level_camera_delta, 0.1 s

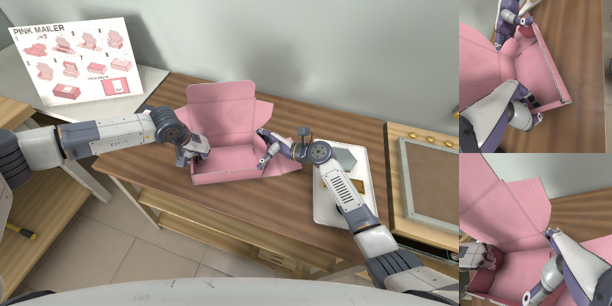R 78 601 440, -90 42 -12, -6 16 99, 96, tips 15 -36 106, 21 130 107, 4 131 108, -12 131 104, -31 125 83. L -121 620 409, -30 95 3, -89 -26 -37, 1, tips 16 -34 123, 18 -53 122, 6 -47 64, -10 -43 56, -22 -42 51. Base. Head 0 55. Camera 657, 0 81 58, 100 0 0

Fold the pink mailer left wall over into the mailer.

R499505499502500500500t489505502i499499501m500499500r500500500l500500500 L499496501506502484499t503485495i499503499m500501499r500500500l500500500 B500500500
